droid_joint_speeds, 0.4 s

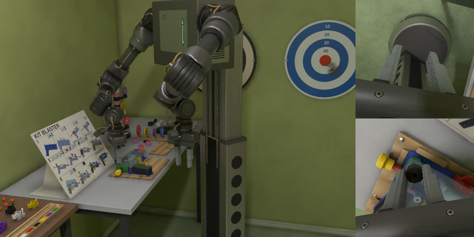R joints 29 33 -71 98 -75 -50 145, 320 -212 69, 0 0 -100, -9 -100 0, 23. L joints 67 34 -124 133 -65 -45 29, 249 250 181, 0 0 -100, 42 -91 0, 37. Torso joints 932. Base. Camera 992 1447 716, -50 -83 -25, -85 52 -3

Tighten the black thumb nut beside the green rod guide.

[-0.02, 0.00, 0.02, 0.00, -0.01, -0.01, 0.13, 0.70, 0.00, 0.00, 0.00, 0.00, 0.00, 0.00, 0.00, 0.66, 0.000, 0.000, 0.000, 0.000]
